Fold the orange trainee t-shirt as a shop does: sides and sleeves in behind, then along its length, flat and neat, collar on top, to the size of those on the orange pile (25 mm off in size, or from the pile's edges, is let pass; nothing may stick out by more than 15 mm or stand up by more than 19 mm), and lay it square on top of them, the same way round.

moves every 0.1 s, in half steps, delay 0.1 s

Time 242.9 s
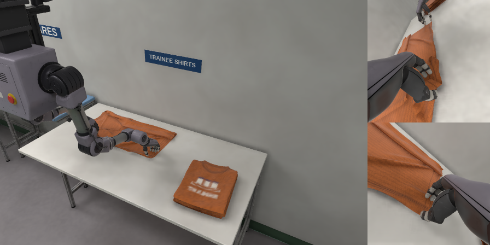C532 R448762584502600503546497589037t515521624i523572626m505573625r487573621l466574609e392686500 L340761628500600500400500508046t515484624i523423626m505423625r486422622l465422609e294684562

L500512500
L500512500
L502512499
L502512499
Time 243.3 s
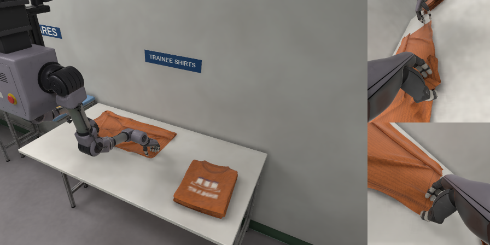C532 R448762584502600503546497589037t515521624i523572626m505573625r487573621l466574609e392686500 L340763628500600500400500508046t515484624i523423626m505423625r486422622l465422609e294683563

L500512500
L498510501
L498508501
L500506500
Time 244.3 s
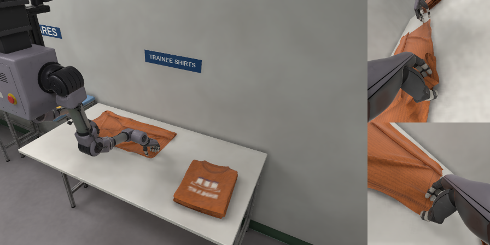C532 R448762584502600503546497589037t515521624i523572626m505573625r487573621l466574609e392686500 L340766628500600500400500508043t515481624i523424626m505423625r487424622l466425609e295683565

Lt500498500i500502500m500501500r500503500l500502500
Lt501489498i500506499m500504500r500503500l501503500
Lt500500501i500502500m500502500r500501500l500501500
Lt500498500i500502500r500501500l500501500
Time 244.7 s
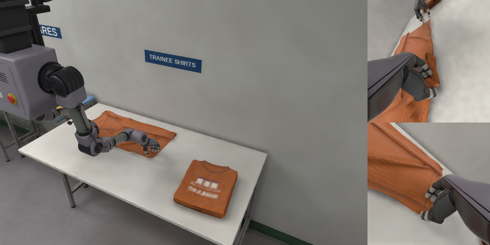C532 R448762584502600503546497589037t515521624i523572626m505573625r487573621l466574609e392686500 L340766628500600500400500508031t516473623i523429625m505426625r487429622l467428609e295683565

Lt500492498i500506499m500503499r500504500l501503500
Lt501480494i499511498m500506499r500505500l501504500
Lt502480494i499511498m500506499l501504500
Lt502481493i499511497m500507498r500504500l501504500
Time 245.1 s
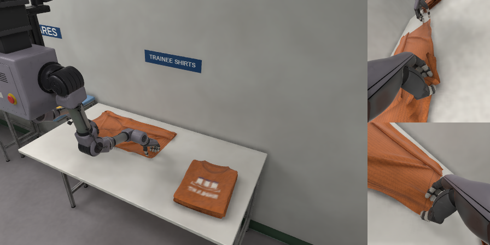C532 R448762584502600503546497589037t515521624i523572626m505573625r487573621l466574609e392686500 L340766628500600500400500508013t516462621i522436624m505431624r487432622l467431609e295683565

Lt501487496i499509498m500507499r500504500l501504500
Lt501492497r500504500l501504500
Lt501491497i499509498m500505500r500504500l501504500
Lt501490496i499511497m500505499r500504500l501504500
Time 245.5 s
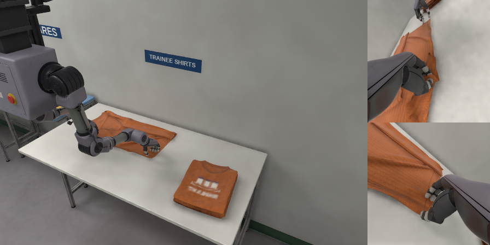C532 R448762584502600503546497589037t515521624i523572626m505573625r487573621l466574609e392686500 L340766628500600500400500508000t517453619i522440624m505437623r488437622l468436609e295683565

Lt501489495m500505499r500504500
Lt501487494i499513496m500506499r500504500l501503500
Lt502486494
Lt502485493i499514495m500506498r500503500l500502500
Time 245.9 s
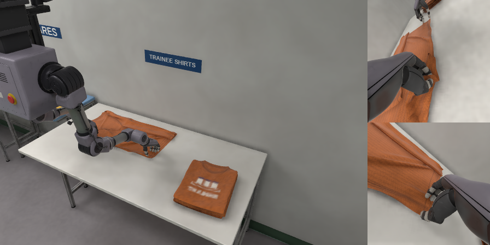C532 R448762584502600503546497589037t515521624i523572626m505573625r487573621l466574609e392686500 L340766628500600500400500508000t516454619i522441624m505439624r488441622l469440609e295683565

Lt502484493m500506498l500502500
Lt502484492i499515494m500507497r500502500l500502500
Lm500507498
Lt502484492i499516494r500502499l500502500
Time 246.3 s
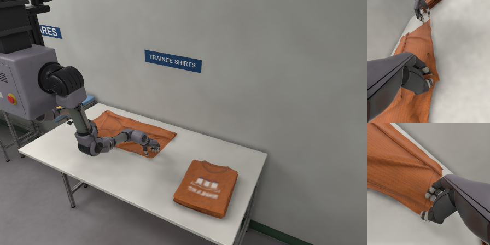C532 R448762584502600503546497589037t515521624i523572626m505573625r487573621l466574609e392686500 L340766628500600500400500508000t517453620i522441625m505441625r489445621l470444609e295683565

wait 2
Lt502483492i499516494m500507497r500501500l500501500
hold
Li499517494
Lt502482491m500508497r500501500l500501500
hold
Li499518493r500501500
R500508500 Lm500508497r500501500l500501500
R500518500
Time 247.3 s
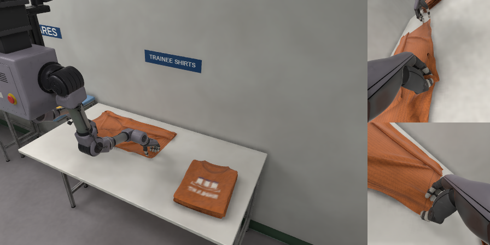C532 R448763584502600503546497589037t515521624i523572626m505573625r487573621l466574609e392686501 L340766628500600500400500508000t517453621i521441626m505441625r489447621l470446609e295683565

R500520500 Lt502481490
R500520500 Lm500508496
R500518500
R500516500
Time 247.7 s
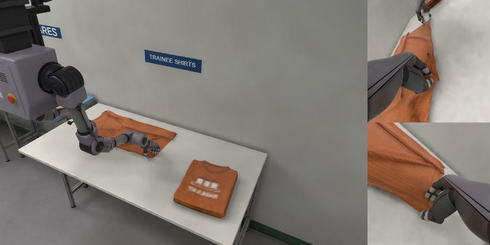C532 R448767584502600503546497589037t515521624i523572626m505573625r487573621l466574609e393685503 L340766628500600500400500508000t517453621i521441626m505441625r489447621l470446609e295683565

R500514500
Ri500501500
R496512495t500503500
R496508495t500504500
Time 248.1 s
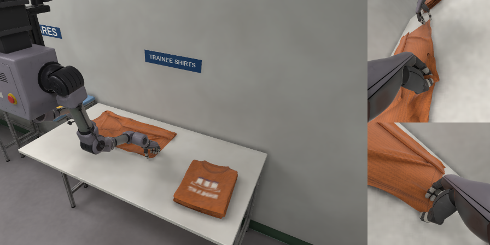C532 R448767585501600502546497589039t515518624i523572625m505573625r487573621l466574609e393685503 L340766628500600500400500508000t517453621i521441626m505441625r489447621l470446609e295683565

R496506495t500504500i500502500
R496504495t500504500
hold
Rt501503500m500500501
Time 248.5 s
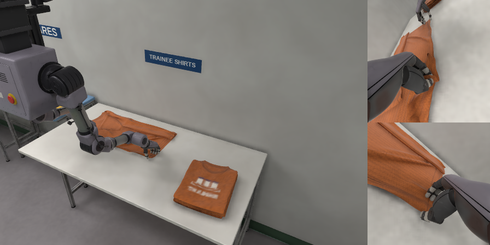C532 R448767584502600503546497589038t515521625i523574625m505573626r487573621l466574609e393685503 L340766628500600500400500508000t517453621i521441626m505441625r489447621l470446609e295683565

R499506498
hold
Rt500503499
Ri500499500
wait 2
Rt500498501
R499498498m500500499l500499500
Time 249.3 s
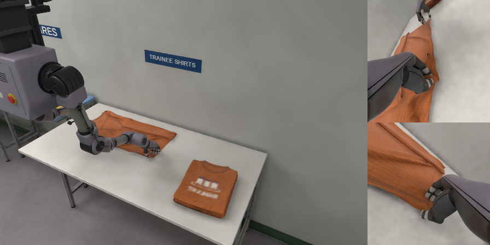C532 R448767584502600503545496589034t515523624i523573625m505572625r487573621l466574609e393685503 L340766628500600500400500508000t517453621i521441626m505441625r489447621l470446609e295683565

R497492499i500499500m500500499
R497486499499500503500t500501500m500499500r500497500l501497500
R501484502t500507498i500497499m500498500r501494500l501494500
R504488505t501512498i500495499m500497500
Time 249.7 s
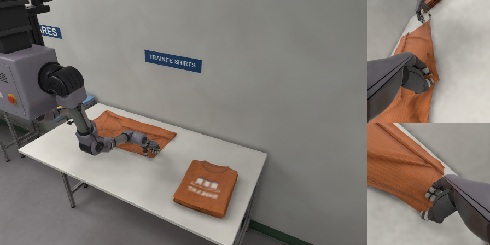C532 R448765584501600502546497589033t515523624i523571625m505572625r487570621l467571609e393686502 L340766628500600500400500508000t517453621i521441626m505441625r489447621l470446609e295683565

R503494507t500499500i500499500m500499500r500501500l500501500
R501502508i500501501
R502510504
R501514502
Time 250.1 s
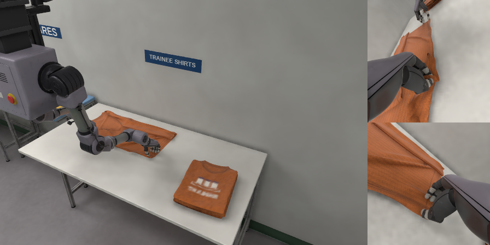C532 R448765586501600502546498589032t515523624i523571626m505570625r487571621l467571609e393685503 L340766628500600500400500508000t517453621i521441626m505441625r489447621l470446609e295683565

R500514500
R500510500
hold
R500500500
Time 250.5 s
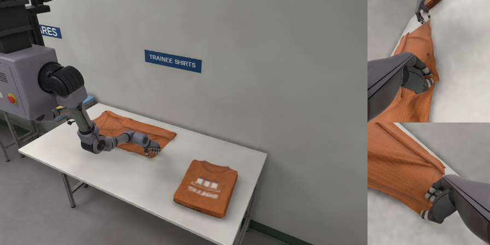C532 R449767585501600502546498589033t515523624i523571626m505570625r487571621l467571609e394685504 L340766628500600500400500508000t517453621i521441626m505441625r489447621l470446609e295683565

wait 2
R500502500
R500508500
R500510500
R499512498t500501500
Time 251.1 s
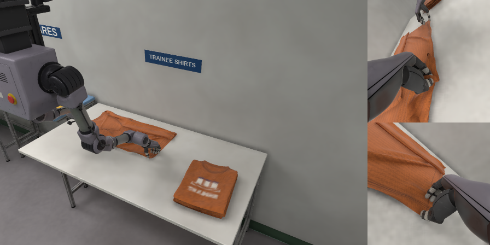C532 R449767586501600503546497589034t515521624i523570626m505570625r487571621l467571609e394685505 L340766628500600500400500508000t517453621i521441626m505441625r489447621l470446609e295683565

R497510497
R496508495i500501500m500501501
R497506497t500503500
hold
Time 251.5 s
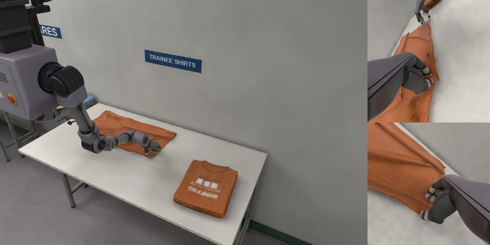C532 R449767586501600502546498589033t515522624i523571625m505570625r487571621l467571609e394685505 L340766628500600500400500508000t517453621i521441626m505442625r489447621l470446609e295683565

Ri500501500m500501500
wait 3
Rr500498500l501498500
Rt501508498i500496499m500498499r501494500l501495500
Rt502517496i499491498m500496499
Rt502522494i499488498m500494499
R498504496t502523492i499487496m500493498l500498500
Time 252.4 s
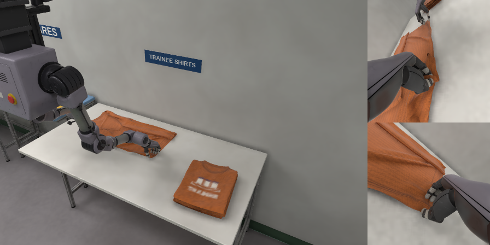C532 R449767586501600503546497589018t516534622i522565624m505568624r488565622l468567609e394685505 L340766628500600500400500508000t517453621i521441626m505441625r489447621l470446609e295683565

R498504496i499490497m500494498r500497500l501497500
R499506498t500505499i500495499m500496500r500496500l501496500
Rt500498502i500498500m500498501l501496500
Rt499494503i500500501m500500501r500497500l501497500
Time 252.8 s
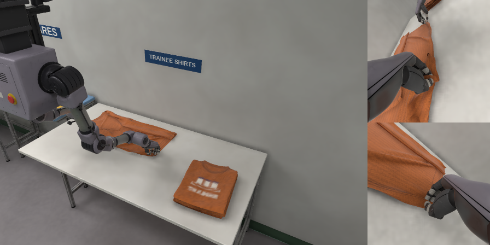C532 R449768586501600503546497589001t517545619i522559623m505562623r488562622l468563609e394685505 L340766628500600500400500508000t517453621i521441626m505441625r489447621l470446609e295683565

Rt499494503m500500501r500497500l501497500
R498506496t499495502r500498500
R498508496t500494502i500503501m500501501r500501500l500501500
Rt499492503i500505502m500503502r500503500l499503500
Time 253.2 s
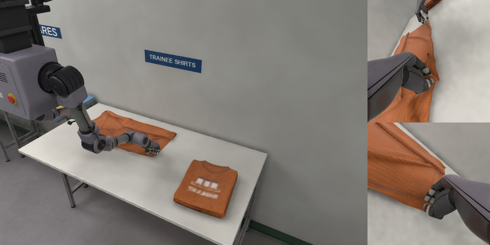C532 R449768586501600503546497589006t516539622i522559623m505561624r488559622l469560609e394685505 L340766628500600500400500508000t517453621i521441626m505442625r489447621l470446609e295683565

R498506496t500497501i500503501m500502501r500499500l500499500
Rt500502500i500500501m500501501r500498500
Rt500504499m500499500
Rt501509498i500496499m500498500
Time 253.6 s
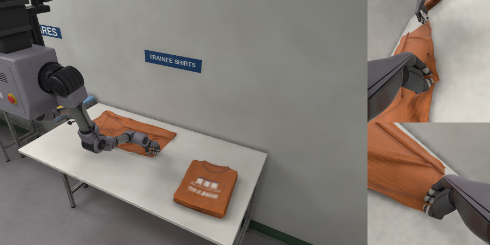C532 R449767586501600503546497589007t516539622i522560625m505562624r488559622l469560609e394685505 L340766628500600500400500508000t517453621i521441626m505442625r489447621l470446609e295683565

Rt501516494i499492497m500495499r500499500l500499500
R498506495t502520491i499488496m500494498r500498500
Rt502520491i499488496m500494498l500499500
Rt503520490m500494498l500499500
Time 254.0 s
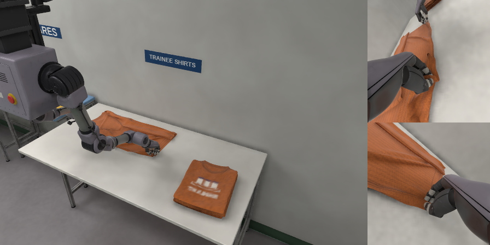C532 R449767586501600503546497589000t516544622i522559624m505560624r488557621l470559609e394685505 L340766628500600500400500508000t517453621i521441626m505442625r489447621l470446609e295683565

R496508495t503520490i499486495m500493498r500499500l500498500
Rt503521490r500499500
hold
R498506496t503521489m500493497r500498500l500499500
Rt503522489i499485494m500492497l500499500
hold
Rl500499500
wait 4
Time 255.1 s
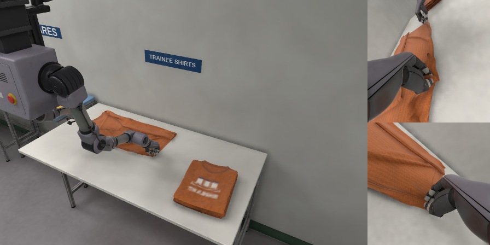C532 R449767586501600503545497589000t516544622i522559625m505559625r489554621l470556609e394685505 L340766628500600500400500508000t517453621i521441626m505442625r489447621l470446609e295683565

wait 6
R497504497 L499494498500494500500
R497502497 L496486495499488498500
R498498496 L495480494499484498500
R498494496 L492476492500482500500
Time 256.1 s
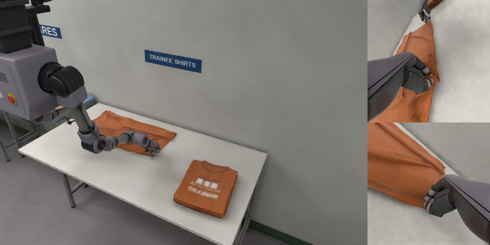C532 R448767586501600503546497589000t516544622i522559625m505559625r489554621l470556609e394685504 L339763628500600499400500501000t517453621i521441626m505442625r489447621l470446609e293684561

R499490498 L494472492502480499500
R499486498i499484494 L492470492502478499500
R499486498 L490468491499476498500
R499486498 L490464491499474498500
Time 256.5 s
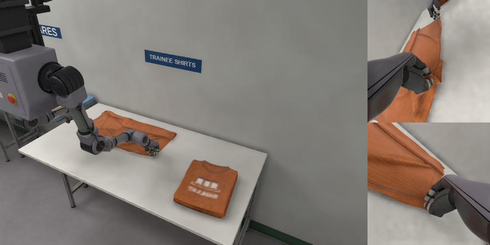C532 R448764585501600503546497589000t516544622i522559625m505559625r489554621l470556609e393685503 L338756626501600500401501484000t517453621i521441626m505442625r489447621l470446609e289686552

R498484496m500492497 L487462490500474500500
R498482495r500499500 L486462489500472500500
R498482496 L486460489502472499500
R498482495l500499500 L484460489502472499500
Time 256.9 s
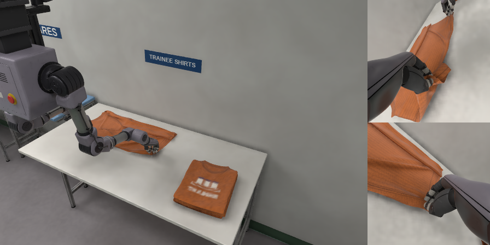C532 R448761584501600503546497589000t516544622i522559625m505559625r489554622l470556609e392686500 L335748624501600501407502464000t517453621i521441626m505442625r489447621l470446609e285687542

R498482495 L484460489499474498500
R498482495 L483460490499474498500
R496480495 L483462492500476500500
R497482493499500498500 L483464490500476500500
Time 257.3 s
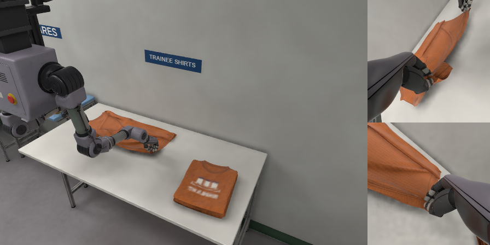C532 R447756583501600503546497589000t516544622i522559625m505559625r489554621l470555609e391686498 L331739622502600501416503447000t517453621i521441626m505442625r489447621l470446609e283687534

R498484495 L483466492500478500500
R498484496 L486470493500482500500
R498486496 L489474494500484500500
R498490495 L489478494500486500500
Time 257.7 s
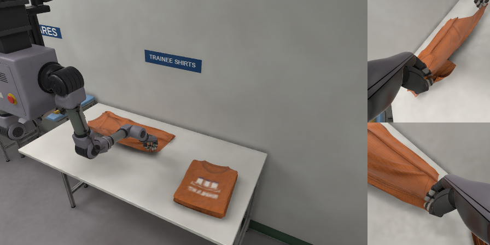C532 R447753582501600502546497589000t516544622i522559625m505559625r489554621l470555609e389687496 L328732620503600501424503435000t517453621i521441626m505442625r489447621l470446609e282686529

L492488497
L497496499
hold
hold
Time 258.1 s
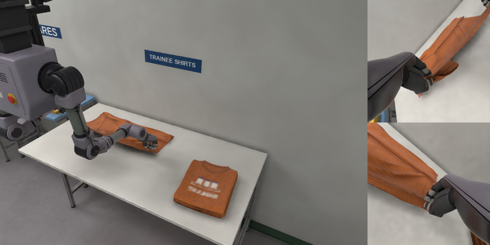C532 R446753582501600502546497589000t516544622i522559625m505559625r489554621l470555609e389687495 L327731620502600502426503432000t517452621i521441626m505442625r489447621l470446609e282686528

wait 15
R500498500 L500498500
R500492500e500492500 L500492500e499492498
R500480500e500480500 L500480500e499480498
R500468500e500466500 L500468500e499466498
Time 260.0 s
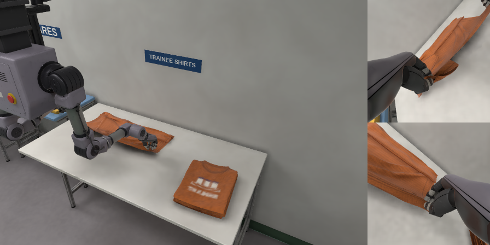C532 R446750582501600502546497589000t516544622i522559625m505559625r489554621l470555609e389685495 L327728620502600502426503432000t517452621i521441626m505442625r489447621l470446609e282684528

R500456500e500460500 L500456500e499458498
R500448500e499458498 L498448501e500458500
R500448500e499458498 L498448501e500458500
R500456500e500458500 L500456500e500458500
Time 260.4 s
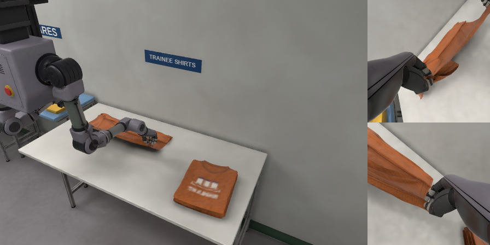C532 R446740582501600502546497589000t516544622i522559625m505559625r489554621l470555609e389676495 L327718620502600502426503432000t517452621i521441626m505442625r489447621l470446609e282675528

R500458500e500458500 L500458500e499458498
R500460500e500460500 L500460500e499460498
R500460500e500460500 L500460500e499460498
R500462500e500460500 L500462500e499460498
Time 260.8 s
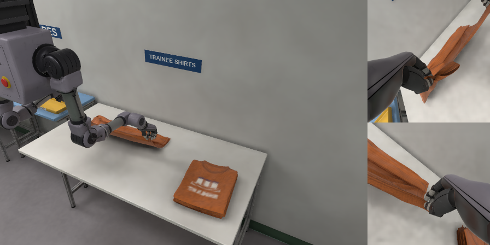C532 R446731582501600502546497589000t516544622i522559625m505559625r489554621l470555609e389667495 L327709620502600502426503432000t517452621i521441626m505442625r489447621l470446609e282666528

R500460500e500458500 L500458500e500458500
R500458500e500458500 L500456500e500458500
R500458500e500458500 L500458500e499458498
R500460500e501458502 L500462500e499458498
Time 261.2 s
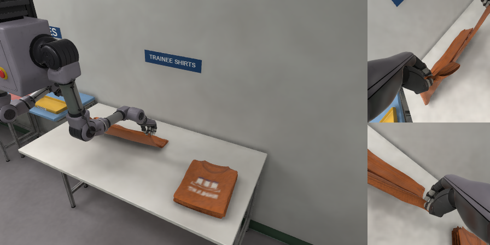C532 R446722582501600502546497589000t516544622i522559625m505559625r489554621l470555609e389658495 L327700620502600502426503432000t517452621i521441626m505442625r489447621l470446609e282657528

R500468500e502458504 L500470500e499458498
R500480500e502468504 L500480500e499468498
R500494500
hold
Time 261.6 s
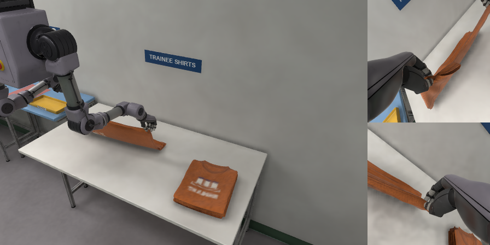C532 R446718582501600502546497589000t516544622i522559625m505559625r489554621l470555609e389651496 L327696620502600501426503432000t517452621i521441626m505442625r489447621l470446609e282651528

hold
hold
hold
hold
R503494501 L501488508502498499500
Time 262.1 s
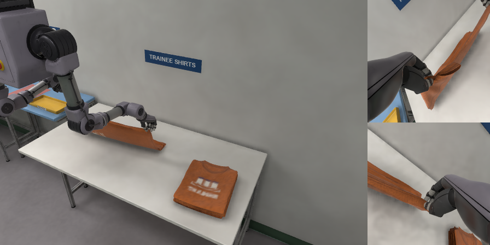C532 R446718582501600502546497589000t516544622i522559625m505559625r489554621l470555609e389651495 L327696620502600502426503432000t517452621i521441626m505442625r489447621l470446609e282651528

R503488503 L505478515504498498500
R502484505502502499500 L506470519505498498500
R502482505 L507468521503496497500
R502480505502500499500 L508464523503496497500
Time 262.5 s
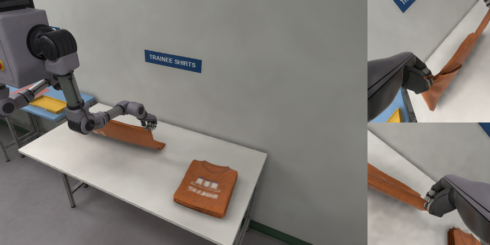C532 R447715582502600503546497589000t516544622i522559625m505559625r489554621l470555609e389651495 L328691623504600504428506431000t517452621i521441626m505442625r489447621l470446609e283651530

R506478508504500498500 L509462525505496496500
R506476508504500498500 L510458526505496496500
R506474508504500498500 L508456527505496496500
R508470512504500498500 L509452531506496495500
